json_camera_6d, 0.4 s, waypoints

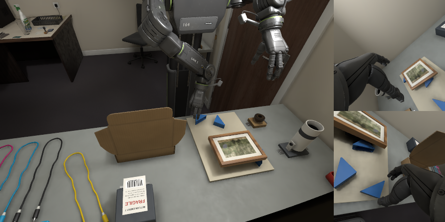R 157 4 831, 4 63 77, -36 73 -58, 61, tips 13 3 105, 20 76 106, 5 76 105, -8 34 55, -18 33 50. L 312 -139 548, 0 73 68, -18 -67 72, 81, tips 13 11 103, 20 -89 104, 5 -90 105, -9 -34 56, -18 -33 51. Base. Camera 650, 0 -73 -68
{"right": {"position": [0.157, 0.004, 0.831], "rotation": [0.931, 0.257, -0.260, -0.363, 0.731, -0.578], "gripper": 0.061, "thumb": [0.013, 0.003, 0.105], "index": [0.020, 0.076, 0.106], "middle": [0.005, 0.076, 0.105], "ring": [-0.008, 0.034, 0.055], "little": [-0.018, 0.033, 0.050]}, "left": {"position": [0.312, -0.139, 0.548], "rotation": [-0.983, 0.124, -0.138, -0.185, -0.674, 0.715], "gripper": 0.081, "thumb": [0.013, 0.011, 0.103], "index": [0.020, -0.089, 0.104], "middle": [0.005, -0.090, 0.105], "ring": [-0.009, -0.034, 0.056], "little": [-0.018, -0.033, 0.051]}, "base": [0.000, 0.000, 0.000]}

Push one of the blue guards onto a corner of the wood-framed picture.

{"right": {"position": [0.158, 0.039, 0.862], "rotation": [0.931, 0.251, -0.263, -0.361, 0.733, -0.577], "gripper": 0.061, "thumb": [0.013, 0.003, 0.105], "index": [0.020, 0.076, 0.106], "middle": [0.005, 0.076, 0.106], "ring": [-0.008, 0.034, 0.056], "little": [-0.017, 0.033, 0.050]}, "left": {"position": [0.312, -0.138, 0.548], "rotation": [-0.983, 0.124, -0.137, -0.185, -0.674, 0.715], "gripper": 0.081, "thumb": [0.013, 0.010, 0.103], "index": [0.020, -0.089, 0.104], "middle": [0.005, -0.090, 0.105], "ring": [-0.009, -0.034, 0.056], "little": [-0.018, -0.033, 0.050]}, "base": [0.000, 0.000, 0.000]}
